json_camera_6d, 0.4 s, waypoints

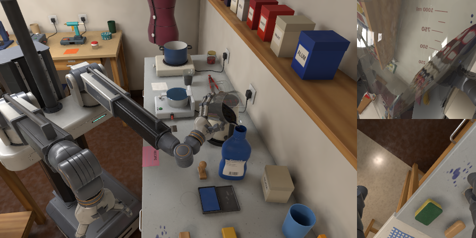R -198 293 633, 0 78 62, 70 -45 56, 126, tips 0 -75 146, 12 74 147, -12 74 147. L 156 -41 915, 57 -67 48, 58 74 36, 101, tips 0 56 146, 12 -62 148, -12 -61 147. Camera 826, -1 -78 -62
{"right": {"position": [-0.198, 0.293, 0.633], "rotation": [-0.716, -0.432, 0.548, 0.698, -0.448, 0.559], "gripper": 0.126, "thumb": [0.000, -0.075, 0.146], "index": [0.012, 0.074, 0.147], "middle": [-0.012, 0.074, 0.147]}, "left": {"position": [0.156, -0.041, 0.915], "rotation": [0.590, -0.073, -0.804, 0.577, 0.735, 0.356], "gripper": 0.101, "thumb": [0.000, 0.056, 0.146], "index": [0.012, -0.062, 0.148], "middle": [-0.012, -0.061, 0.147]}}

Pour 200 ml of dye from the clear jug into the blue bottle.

{"right": {"position": [-0.199, 0.293, 0.633], "rotation": [-0.717, -0.432, 0.547, 0.697, -0.449, 0.559], "gripper": 0.126, "thumb": [0.000, -0.075, 0.146], "index": [0.012, 0.074, 0.147], "middle": [-0.012, 0.074, 0.147]}, "left": {"position": [0.156, -0.046, 0.911], "rotation": [0.604, -0.030, -0.797, 0.556, 0.731, 0.394], "gripper": 0.086, "thumb": [0.000, 0.021, 0.144], "index": [0.012, -0.033, 0.149], "middle": [-0.012, -0.029, 0.148]}}
